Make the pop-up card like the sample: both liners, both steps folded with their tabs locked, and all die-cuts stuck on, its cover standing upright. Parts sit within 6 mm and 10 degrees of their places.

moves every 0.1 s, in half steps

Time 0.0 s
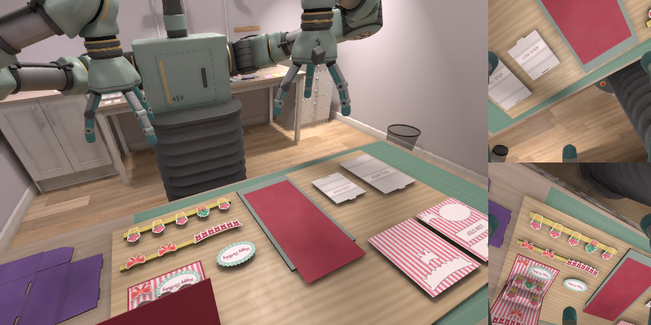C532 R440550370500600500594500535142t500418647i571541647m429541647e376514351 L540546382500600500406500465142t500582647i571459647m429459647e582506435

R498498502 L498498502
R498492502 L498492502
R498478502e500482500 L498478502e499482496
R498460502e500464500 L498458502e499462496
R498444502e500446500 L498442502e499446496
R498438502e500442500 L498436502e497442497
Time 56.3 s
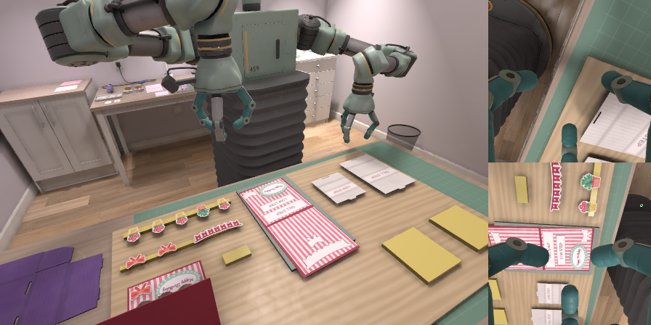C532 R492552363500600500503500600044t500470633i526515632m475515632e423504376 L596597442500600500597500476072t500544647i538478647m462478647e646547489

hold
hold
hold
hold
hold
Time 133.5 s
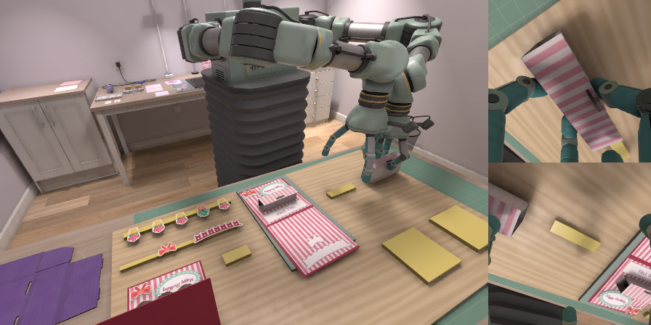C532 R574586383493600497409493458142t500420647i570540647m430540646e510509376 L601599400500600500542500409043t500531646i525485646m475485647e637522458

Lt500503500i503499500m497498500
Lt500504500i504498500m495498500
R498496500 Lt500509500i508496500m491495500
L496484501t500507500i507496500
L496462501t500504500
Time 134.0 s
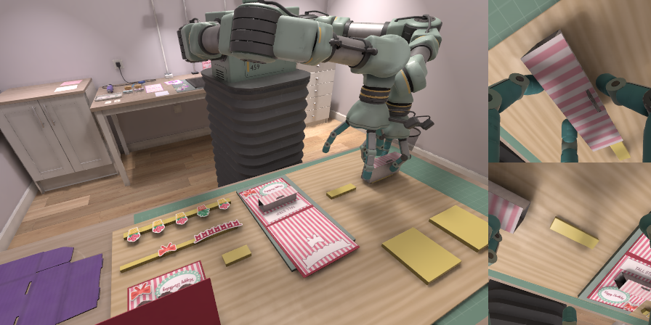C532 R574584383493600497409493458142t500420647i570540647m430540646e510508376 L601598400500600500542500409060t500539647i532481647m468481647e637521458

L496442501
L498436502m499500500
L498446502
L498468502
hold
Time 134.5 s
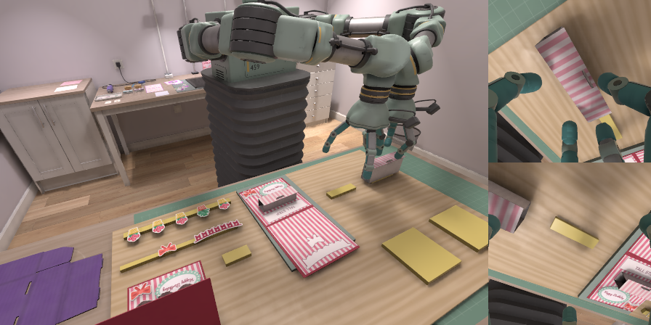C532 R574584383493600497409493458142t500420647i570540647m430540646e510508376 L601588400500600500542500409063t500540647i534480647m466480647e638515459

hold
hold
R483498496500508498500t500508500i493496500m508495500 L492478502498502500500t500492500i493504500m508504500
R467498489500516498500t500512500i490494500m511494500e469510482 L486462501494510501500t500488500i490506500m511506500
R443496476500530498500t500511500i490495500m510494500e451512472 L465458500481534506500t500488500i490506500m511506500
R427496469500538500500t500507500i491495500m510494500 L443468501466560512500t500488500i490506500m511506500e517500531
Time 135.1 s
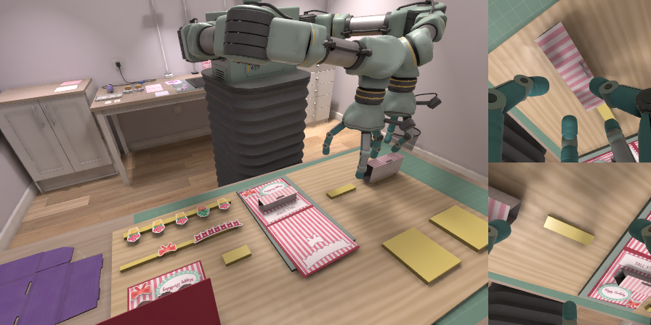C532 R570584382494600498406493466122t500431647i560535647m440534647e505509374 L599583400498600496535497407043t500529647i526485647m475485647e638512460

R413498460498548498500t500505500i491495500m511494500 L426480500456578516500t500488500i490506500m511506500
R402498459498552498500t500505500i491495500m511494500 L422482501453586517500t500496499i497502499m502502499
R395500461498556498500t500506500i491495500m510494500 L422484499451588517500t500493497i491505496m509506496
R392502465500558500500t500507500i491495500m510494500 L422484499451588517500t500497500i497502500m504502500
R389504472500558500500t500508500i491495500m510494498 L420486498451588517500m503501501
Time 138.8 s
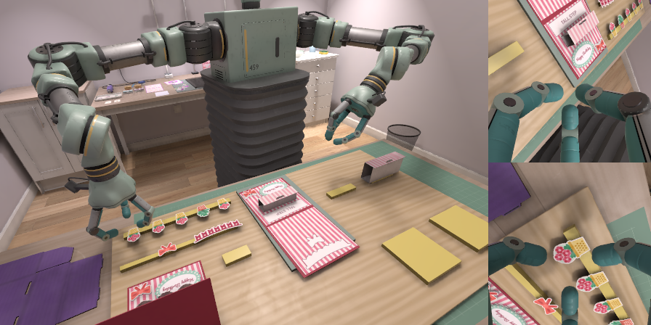C532 R431601347500600500558500582047t500468633i527516633m473516633e392520402 L562575398436571470436430470015t500516646i514492647m486492647e643530471

R505494503 L503498505
hold
hold
hold
R503520503
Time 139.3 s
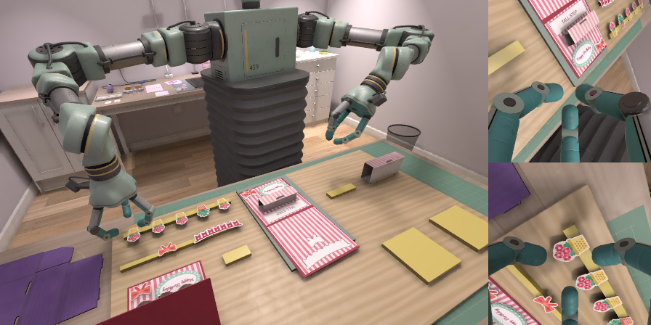C532 R432601347500600500558500582047t500468633i527516633m473516633e392520402 L562575398436571470436429470015t500516646i514492647m486492647e643530471

R503542503
R501550504
R500538502
R500520502
R501508504498498500500
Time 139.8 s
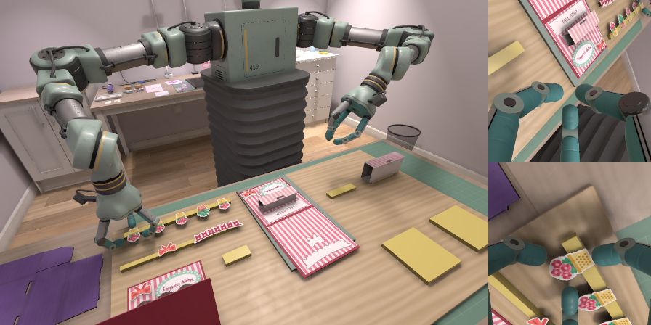C532 R432610347500600500558500582047t500468633i527516633m473516633e393522400 L562575398436571470436430470015t500516646i514492647m486492647e643530471

hold
hold
hold
R500496502t500504500i496498500m503498500
Rt500511500i490494500m510494500
Ri489494500m510494500
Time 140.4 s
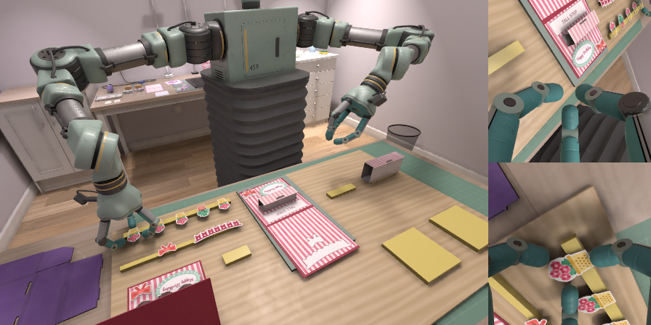C532 R432610347500600500557500582039t500473633i524514633m476514633e393522400 L562575398436571470436430470015t500516646i514492647m486492647e643530471

Rt500511500i495497500m511494500
Rt500499500i498499499m506497500
Rt500499498i497498497m500499498
hold
Rt500500499
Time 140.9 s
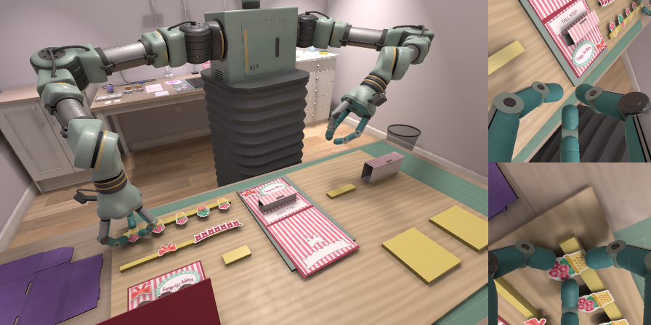C532 R432610348500600500557500582030t500477632i522512632m482511632e393522400 L562575398436571470436429470015t500516646i514492647m486492647e643530471

hold
hold
R502496500i498499500
R502488500
R504476499
R507452505500500498500m501500500
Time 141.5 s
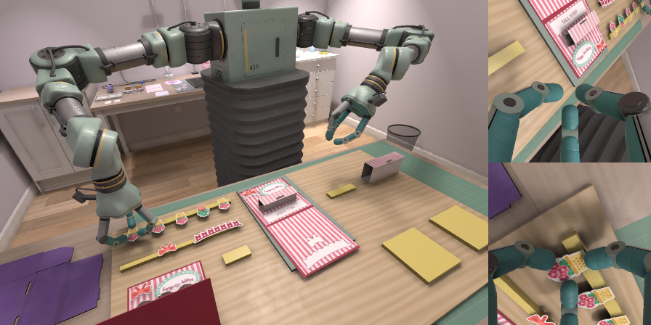C532 R432608347500600500557500582030t500477632i521512632m481511632e393522400 L562575398436571470436430470015t500516646i514492647m486492647e643530471

R519434512499496496500
R556434528495480489500
R597448548494464481500
R628460559490452474500t500501500i498498499
R638466565491450471500
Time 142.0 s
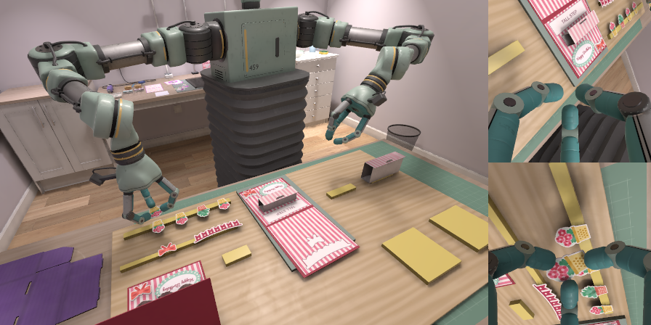C532 R450596355512599496538499592030t500477632i521512632m481511632e391520402 L562575398436571470436429470015t500516646i514492647m486492647e643530471

R640468564491448471500
R640470564491448471500e523500468
R642470564491448469500e533500457
R642470564491450469500
R642472564491450471500
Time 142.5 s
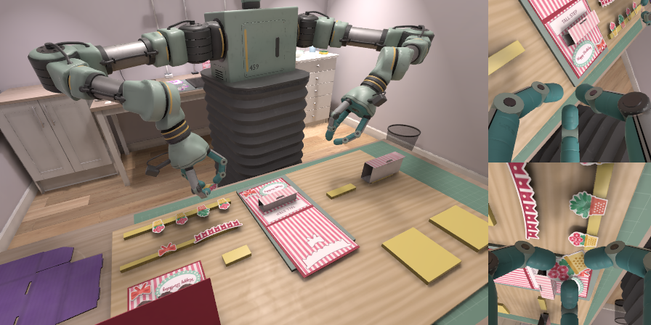C532 R482590368534594499499502600030t500477632i521512633m481511632e396520396 L562576398436571470436430470015t500516646i514492647m486492647e643530471

R641474562489450472500
R643480560489450472500
R644484557491448469500e583518434
R644488557491448469500e594522433
R646488555491448471500e604522433
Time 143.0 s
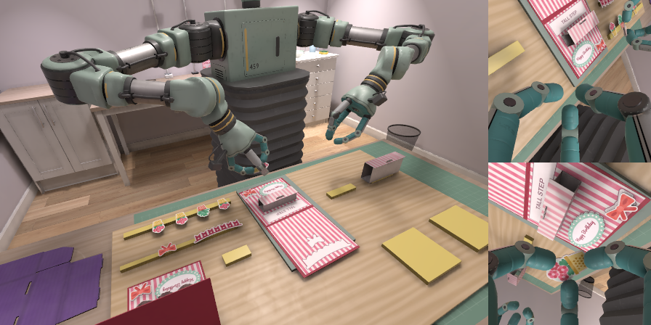C532 R514586380553584509463513592030t500477632i521512633m481511632e412524382 L562575398436571470436429470015t500516646i514492647m486492647e643529471

R644492557489450472500e613526437
R646490555489450472500
R644490553491452471500
R635490551492454473500
R610492542493462477500
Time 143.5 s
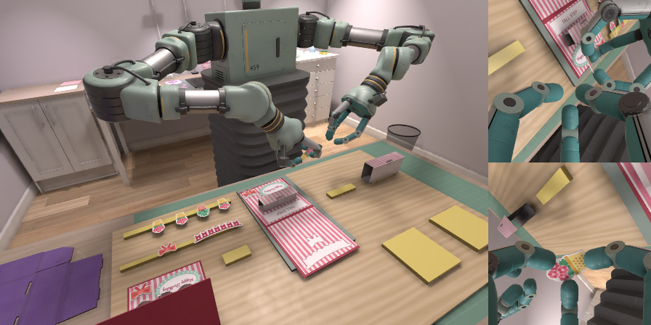C532 R546585392562574525436530571030t500477632i521512633m481511632e438530370 L562575398436571470436429470015t500516646i514492647m486492647e643530471

R583492532494472483500
R547494518495484489500
hold
R501498504
hold
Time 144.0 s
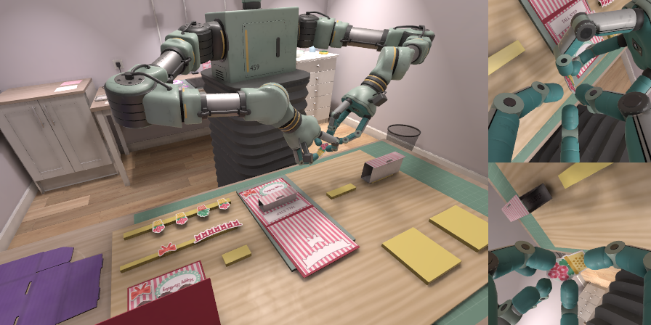C532 R555584395564570530431536563030t500477632i521512633m481511632e448533367 L562575398436571470436429470015t500516646i514492647m486492647e643530471

hold
hold
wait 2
R496500501
hold
hold
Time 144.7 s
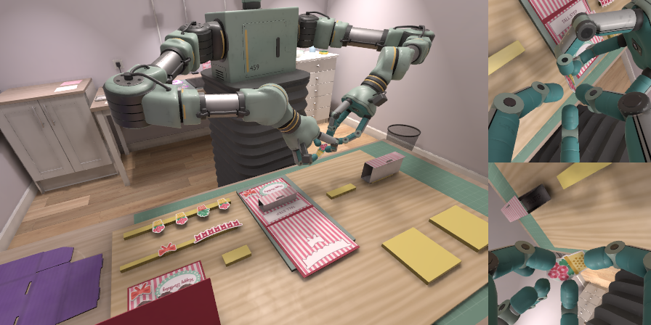C532 R554584394564570530432536563030t500477632i521512632m481511632e447533368 L562575398436571470436429470015t500516646i514492647m486492647e643530471

hold
hold
L491506496498500500500
L482514492498500498500
L477522491
L477520491
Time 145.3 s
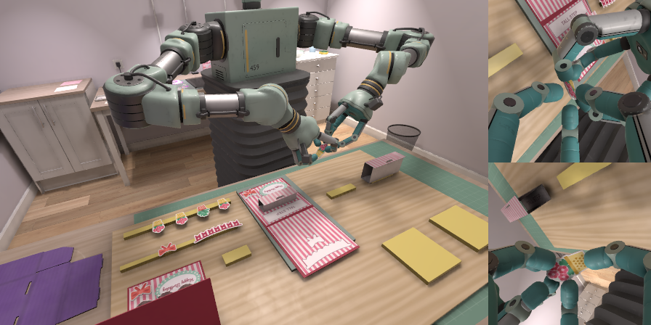C532 R554584394564570530432536564030t500477632i521512633m481511632e447533368 L559578397436571470436430470015t500516646i514492647m486492647e642531469

L480520492
L482516494498498500500
L489510496
L494504499
hold
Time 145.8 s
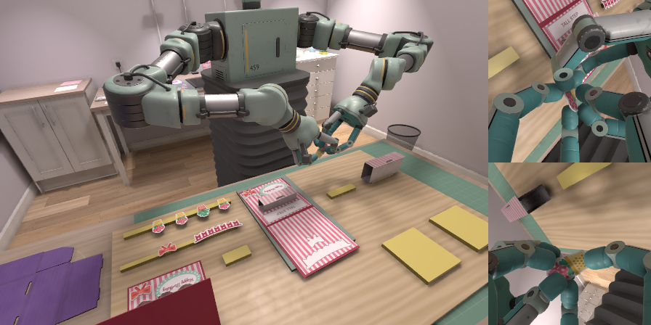C532 R554584394564570530432536564030t500477632i521512633m481511632e447533368 L557581395437571469436429470016t500516646i514492647m486492647e641534467

Ri497499499 L498498502
hold
Lt500496500i496502500m504502500
Li495503500
Lt500499500i498501499m502501499
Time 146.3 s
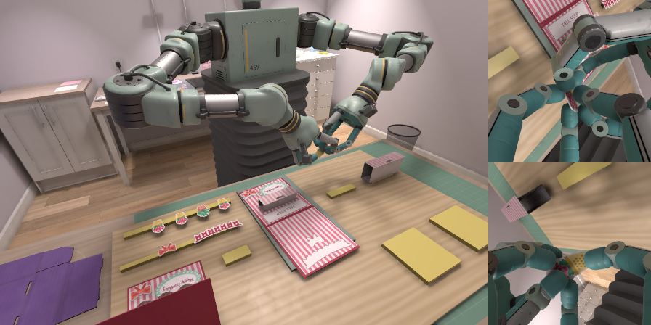C532 R554584394564570530432536564030t500477632i521512633m481511632e447533368 L557581395437571469436429470010t500512646i511493647m489493647e641534467

Lt500496498i493504496m506504496
Lt500499500i497502499m503502499
Lt500496499i494504498m505503498
Li496503498
Li496503498m505503498
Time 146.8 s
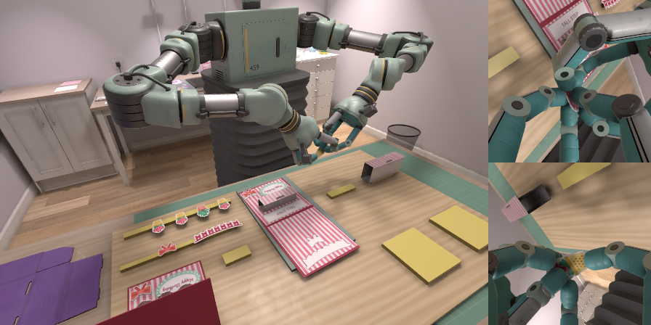C532 R554584394564570530432536564030t500477632i520512633m481511632e447533368 L557581395437571469436429470002t500509646i507495645m492495645e641534467

Lt500498499
Li497503498
hold
hold
Lm502502499
L498496500
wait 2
Ri499499499m501500500 Li498503499
Ri499500500m500500501
Rt500498500i501501500m499501500
Rt500497500i503502500m497502500
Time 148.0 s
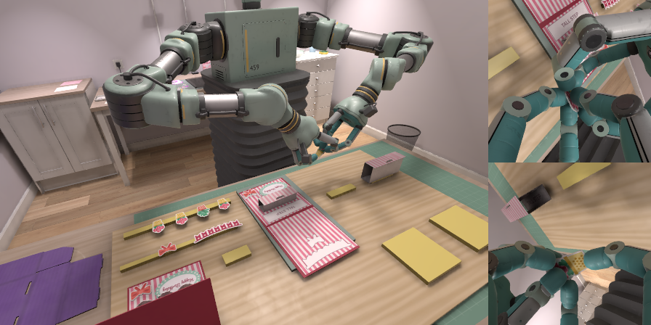C532 R554584394564570530432536564031t500476632i521512633m480511632e447533368 L557581395437571469436429470002t500509645i507495646m492495646e641534467

Rt500495501i504502500m496502500 Lt500499500m501503499
Rt500492501i507504500m492505500
Rt500492501i505503500m494504500 Li499503499m501502499
Rt500493501 Lt500499500i500502500m501501500
R494490499t500498500 Li500501500m499500500
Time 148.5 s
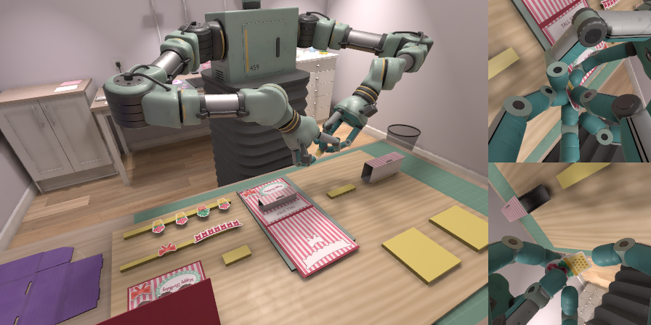C532 R554584394564570530432536564048t500466633i527516633m473516632e447533368 L557581395437571468436429470002t500510646i507496646m492496646e641534467

R480476494t500501499 Lt500499500
R469464489t500502499
R464458486 Lt500500499i501500500m499500500
R471464488
R482478494 L498498502m499500501
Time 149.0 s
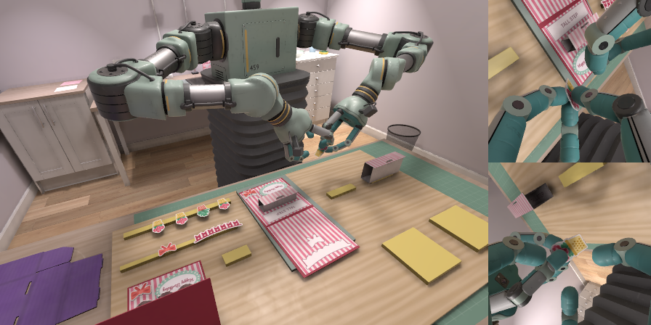C532 R548578392565570530432536564048t500468632i528516633m473516632e441529369 L557581395437571469436429470004t500511646i508495646m491495646e641534467

Lt500498499i499501499m502501499
Lt500496499i497502498m504502498
Li496502498m505503497
Lm504503498
R506498492500500502500t500498505i508504510m492504510 L507498505499508494500m502502499
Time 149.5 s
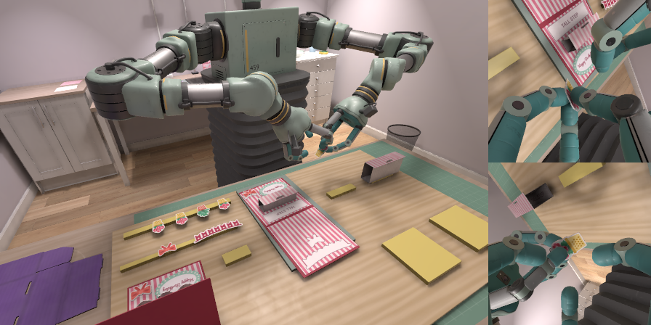C532 R548577391564570530432536564048t500468633i528516633m472516633e440529369 L557581395437571469436429470001t500510646i507496646m493495645e640534467

R519500475501504506500t500489513i512507514m488507514e529488491 L523496509496522484500t500498499i498502499m501501500
R539504448501506514500t500487513 L548496514491542471500t500499499i499501500m500501500
R562510420501510520500 L570494519488560458500i500501500m499501500
R583514407502512526500t500495503 L587494523486574448500t500499500
R602518409503516530500t500499500 L592494526485582442500i501500500
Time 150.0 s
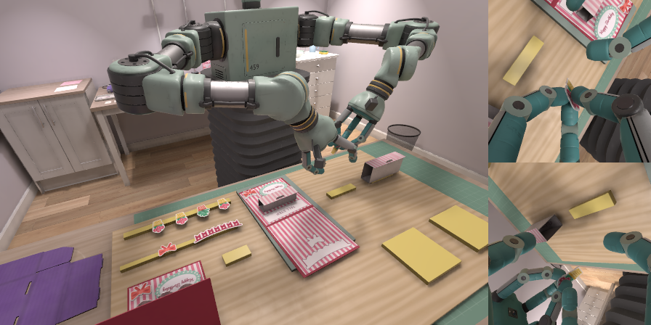C532 R559580376556578528431525568076t500454647i540523647m461523646e453525366 L570581399449585485414449505003t500510646i507495646m492495646e641524465

R618520440501518533500 L595494528484586440500t500499500m499500500
R632522484501518533500 L595494528484586440500
R639522524501516533500 L595494530484586440500t500500499e490418492
R640522546501516531500 L595494530482586440500
R637522553500516529500 L593496530482584440500
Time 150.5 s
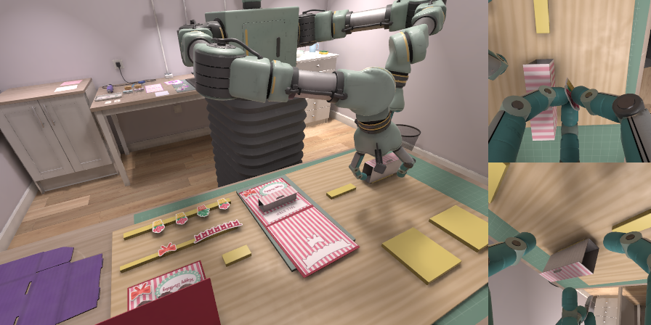C532 R588586375539589524436507577075t500454647i540523647m461523646e492522368 L593581404485599494424493565004t500511646i507495646m491495646e640506464

R631524552500516527500 L591496529485582442500t500498499i498502499m503501499
R615520547499514523500 L576502526488568449500t500496499i496503498m504502498
R589516539500510518500 L552514519492548465500m504503498
R557508526499506513500 L525518511496528481500
R525502511 Lt500498499m502502499
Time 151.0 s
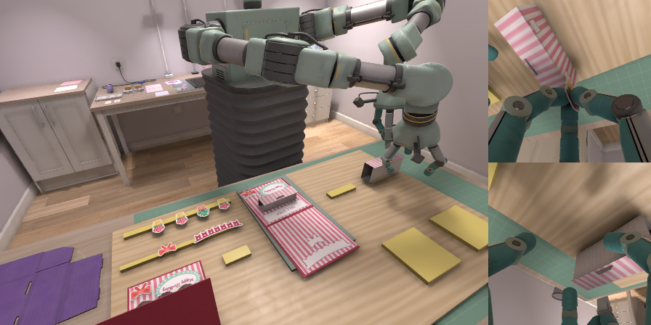C532 R610590383526594523442496582075t500454647i540523647m461523646e525523387 L607584409511599487458517589001t500510646i507496646m493496645e640498467

R505498503 L498502500t500499499i499501499m501501500
L496498499m500501500
Lt500499500i500501500
Lt500499500
hold
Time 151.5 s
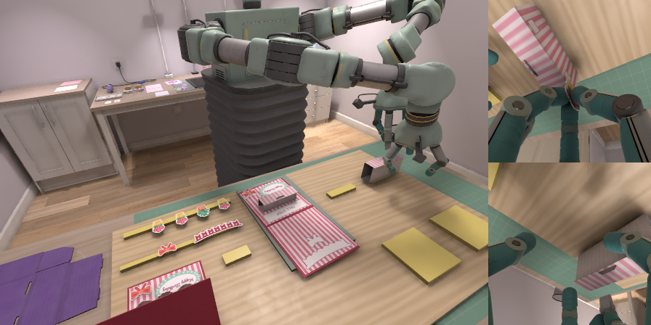C532 R610590383526594522442497582075t500454647i540523647m461523646e527523389 L607584408511598487459517590003t500511646i507496646m492495646e640498467

Li500501500m499500500
R495496503 Li501500500
R493494504 Lt500500499
hold
hold
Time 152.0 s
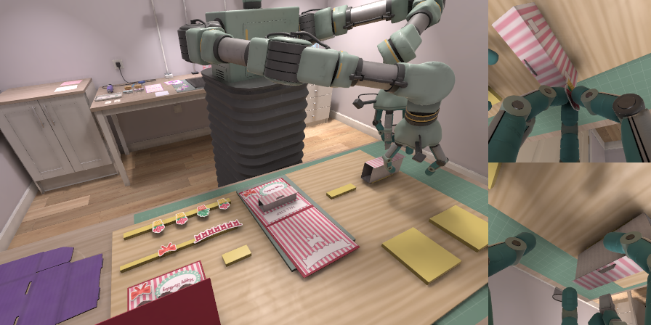C532 R610590383526594522442497582075t500454647i540523647m461523646e527523388 L607584408511599487459517590004t500511646i507495646m491495646e640498467

Lt500497499i498501499m502501499
Lt500496499i496502498m504502498
R495502503 L496500501
R493518504 L498512500i496503498m504503498
R491538506500502498500 L498528498498500498500i498502499m502502499
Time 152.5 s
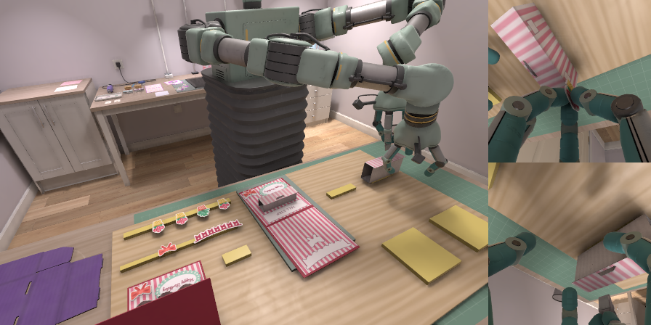C532 R610592383526594522442497582075t500454647i540523647m461523646e527523388 L607585408511598487459517590001t500510646i507496646m493496645e640499467

R488542511 L502540498t500498499
R487534515 L501540496t500499500i499501500m500501500
R489516513 L504526491i500501500
L503510487498500498500t500499500
L504500489493500495500t500500499m499500500
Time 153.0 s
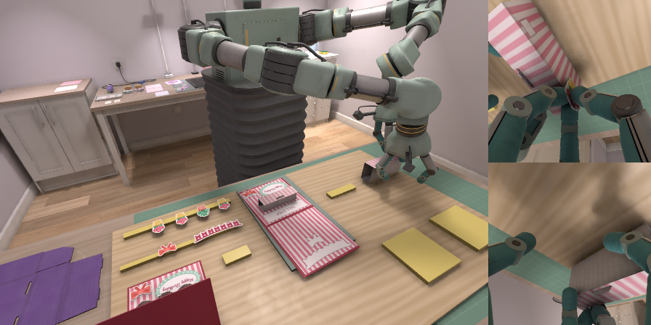C532 R609598385527594522443497582075t500454647i540523647m461523646e525527387 L608592406512598485459518589002t500510647i507496646m492495646e640503465

L501498496486500493500
L500500500482500492500i501500500
L498500500479500490500t500499500
L498498498482500492500t500497500i498501499m502501499
Rm499501501 L497498497486500493500t500496499i496502498m504502498
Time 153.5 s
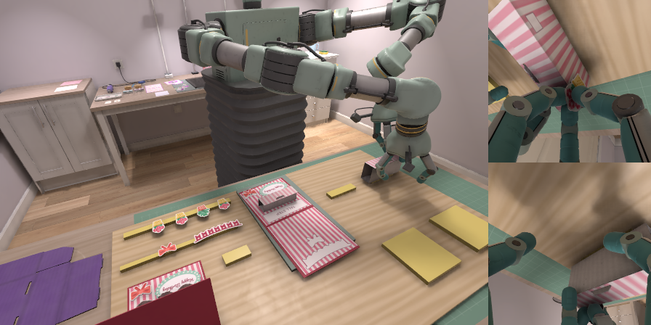C532 R609598385527594522443497582075t500454647i540523647m461522646e525527387 L609592405517595473460532586003t500511647i507496646m492495646e641505467

Li497502498
Lt500498499i498501499m502502499
Li499501499m501501499
Rm498503500 Lt500499499i500501500m500501500
hold
Li501500500
R496498501m498504500 Lt500501500i502499500m499499500
R498498498 Lt500503500i506497500m496498500
R499498494m497504500 Lt500505501i507496501m494497501
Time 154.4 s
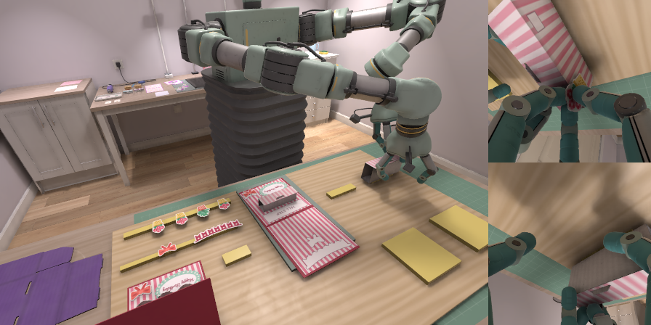C532 R609598385527594522443497582075t500454647i540523647m461522647e525527387 L609592405519594471461535585006t500513646i508495645m491494646e642505467

R501496494 Lt500504500i507496501
R500496492m498503500 Lt500503500
R501496494m500499500 L497494503t500501500
R499494494m501498500 L495480505
R499486496 L495464505
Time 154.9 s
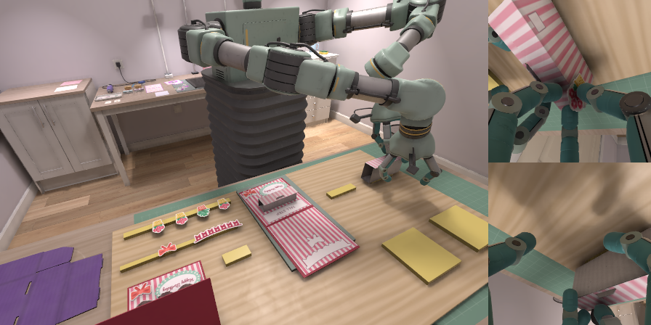C532 R610598383527594522443497582077t500454647i540523647m459524647e526528389 L609592405519594471461535585018t500517647i515491646m486492647e642505467

R497470497 L492450512
R496456499m501499500 L488444519
R494448501 L484448530
R496450501 L481456535
R496464501 L484472528
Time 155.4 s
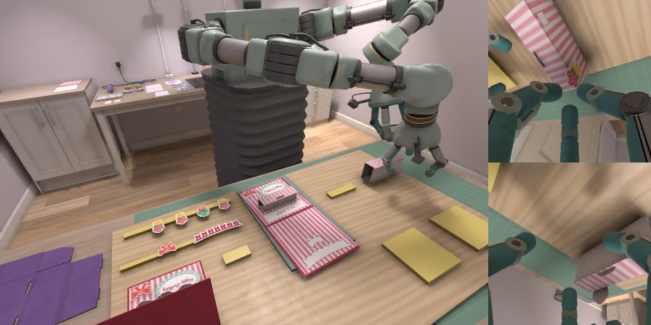C532 R610590383527594522443497582076t500454647i540523647m460523647e526522388 L607581409519594470461535585018t500517647i515491646m486492647e642498471

hold
hold
hold
hold
hold
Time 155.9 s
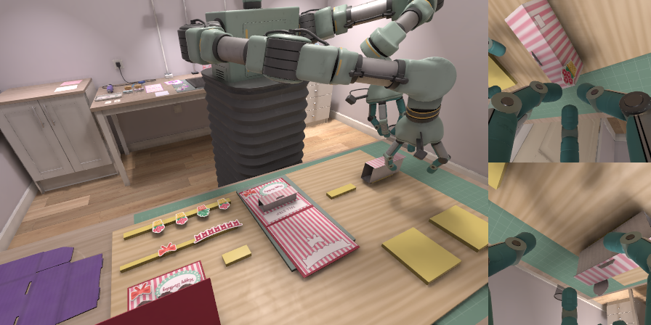C532 R610588382527594522443497582076t500454647i540523647m460523647e526521387 L606580411519594471461534585018t500517647i515491646m486492647e642497472

hold
R494496501 L494496501
hold
R494498501
L498498500
L498498500
hold
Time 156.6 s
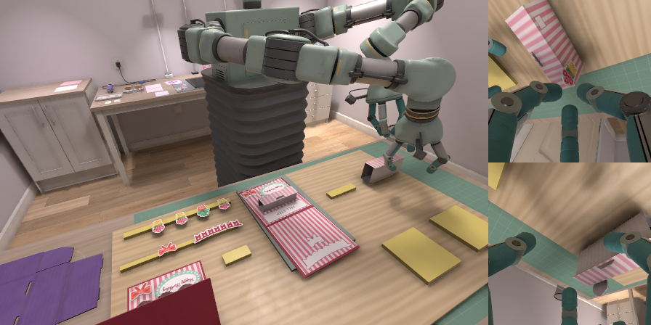C532 R610588382527594522443497582076t500454647i540523647m460523647e526521387 L606580411519594471461535585018t500517647i515491646m486492647e642497472

R483494498500502500500t500507494i493496492m507496493 L489496498501494506500t500499500i499501500
R462492486500506502500t500511490i490494488m510494489 L476494493504480518500
R432486470499514504500t500512487i490494487m510494487 L458492485510462533500
R400482455499522506500t500509496i495497499m506497499 L440492479515444546500
R375480448500528508500t500498501i498499497m502499497 L427490476519432557500
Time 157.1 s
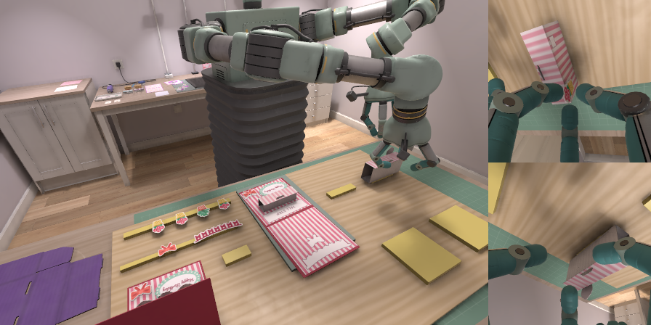C532 R598586377526595519451496587048t500469636i528516636m472516637e516518380 L598579409505598480435518574016t500516647i514492646m486492647e642499469

R357482451500530510500t500498500m501500497 L420490475519426563500
R352488462500530510500t500499497 L418488476520424567500
R349494475498532511500t500504497i497498498m503498498 L421490477520424567500
R347498486498532511500t500509496i490494495m510494495 L421490477520422567500
R345504494500532510500t500501498i501501500m499500500 L421492477520422567500
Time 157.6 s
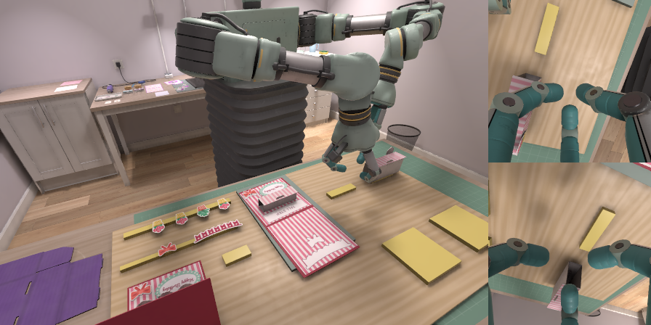C532 R565585370523597512474494596036t500472633i522512630m478513630e485512367 L579577403465593486408469524016t500516647i514492646m486492647e642512467

R344506499500530510500 L419492478519424565500e504580509
R344508501500530510500 L421492479519426565500e503576514
R344506499500530510500 L428492482517434558500
R344506499500532510500 L444496486515444548500
R346506500500532510500e373490517 L461496492510462533500
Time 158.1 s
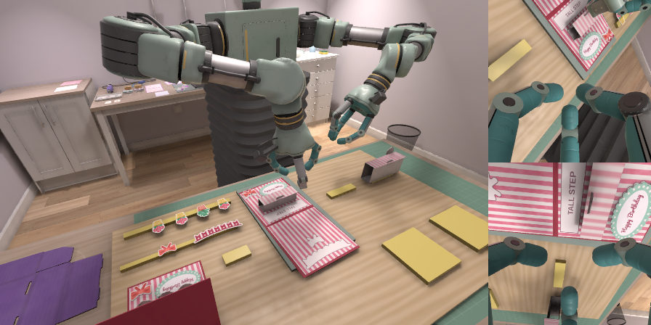C532 R530587369519598507498493600047t500469632i528516632m472516632e454509365 L563576398438574473431432474016t500516647i514492646m486492647e643528470

R346506500499530513500 L479496497
R348508498498530511500
R346510492500530510500
R349512485500532510500
R351512477501532512500
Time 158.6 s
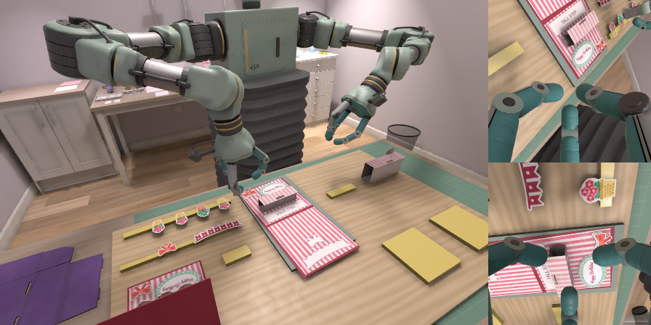C532 R496589367513599503523494597047t500469632i528516632m472516632e425509374 L562575398436571471436429470016t500516647i514492646m486492647e643531471

R353514468499532513500
R354516464498530511500e406512563
R355518459498530511500
R355518459498530511500
R358518461498530511500
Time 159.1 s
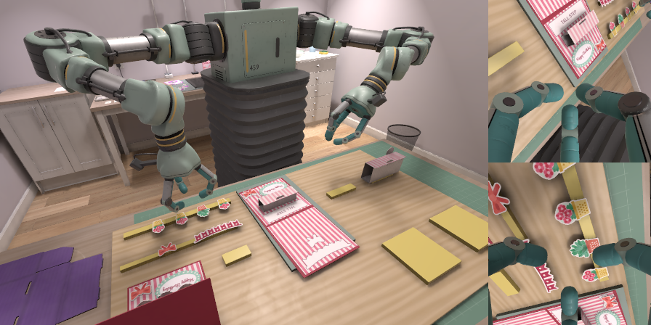C532 R463594359505600500545497589047t500469632i528516632m472516632e403513389 L562575398436571471436430470016t500516647i514492646m486492647e643531471

R360516462498530511500
R386522469498526509500
R428534480499516506500
R467536491499508504500
R489524498
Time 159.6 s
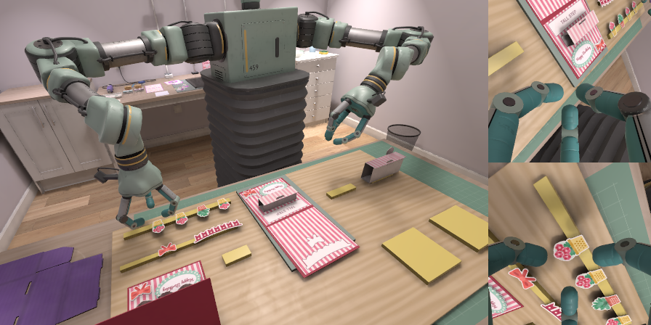C532 R444601353501600500558500582047t500469632i528516632m472516632e394517398 L562575398436571471435430470016t500516647i514492646m486492647e643531471

hold
L501498504
hold
R501496504
hold
hold
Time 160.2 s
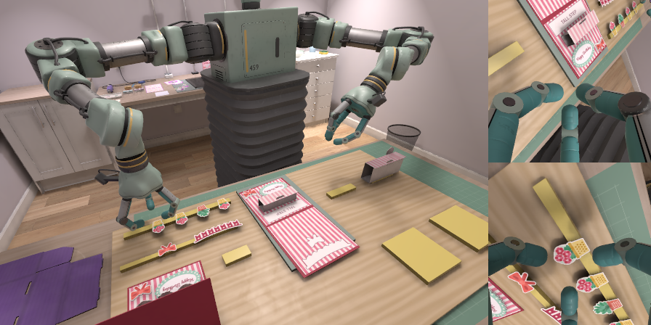C532 R444601353500600499558501582047t500469632i528516632m472516632e394518398 L562575398436571471435430470016t500516647i514492646m486492647e643531471

R505496503 L503498503
R507496503 L505498505
R507496503
hold
hold
hold
